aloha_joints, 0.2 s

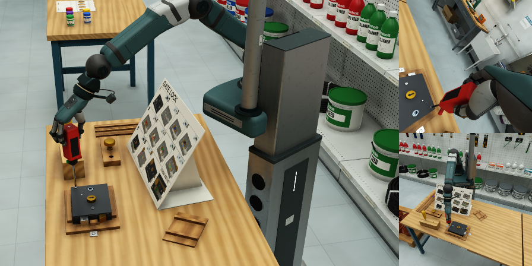R joints -77 44 78 23 -11, 208 672 231, 11 -5 -99, 8 100 -4, 36, tips 14 20 124, 24 71 125, 6 72 126. Torso joints 695. Base. Camera -1122 1404 1080, 63 -61 -48, -68 -73 3
[-1.341, 0.761, 1.365, 0.399, -0.190, 0.38, 0.014, 0.020, 0.124, 0.024, 0.071, 0.125, 0.006, 0.072, 0.126, 0.695, 0.000, 0.000, 0.000]

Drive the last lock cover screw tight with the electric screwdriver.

[-1.338, 0.767, 1.366, 0.399, -0.192, 0.22, 0.017, 0.047, 0.117, 0.022, 0.058, 0.122, 0.005, 0.058, 0.121, 0.695, 0.000, 0.000, 0.000]
